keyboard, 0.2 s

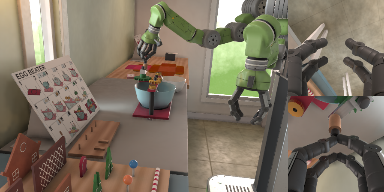R 7 206 1326, -28 91 30, -81 -6 -58, 0, tips 16 -4 144, 18 8 145, -18 7 146, -18 -4 146. L 326 283 706, 0 100 0, 84 0 -55, 29, tips 19 22 147, 18 -22 147, -18 -22 147, -18 22 146. Base. Camera 1269, 1 31 95, 100 -3 0

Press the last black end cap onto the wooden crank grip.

R> d1 f3
